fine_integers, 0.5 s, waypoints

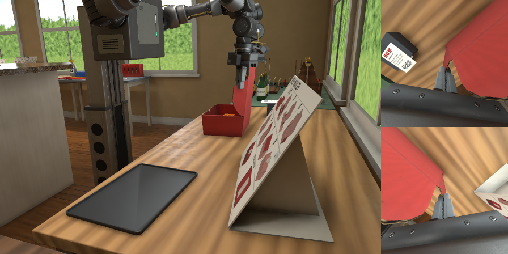R 549 -126 1012, -8 0 -100, 81 -59 -6, 2. L 558 172 1012, -8 0 -100, -83 -55 6, 2. Base. Camera 686 -1199 1146, -29 92 -26, 96 29 -3
54938,-12560,101236,-27626,-14106,1036,172,55756,17175,101161,27360,-14670,-1092,172,0,0,0

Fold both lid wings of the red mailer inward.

52097,-9464,100999,-31335,-1452,-265,0,52690,14203,100913,31299,-2281,292,9,0,-17,-2
